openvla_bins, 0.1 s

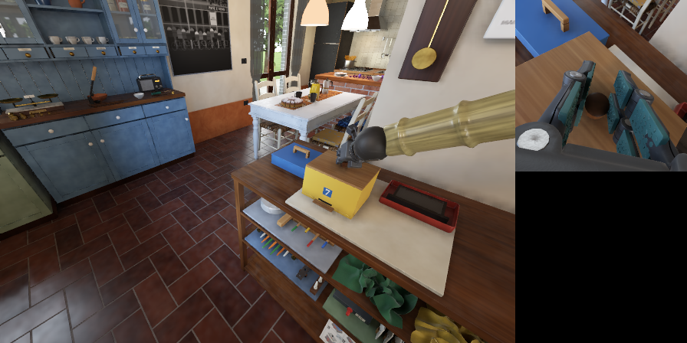R 320 -52 719, 13 7 99, 99 10 -14, 26. Base. Camera 542, 0 -83 -55

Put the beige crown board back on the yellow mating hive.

128 128 128 128 128 128 128 128 128 128
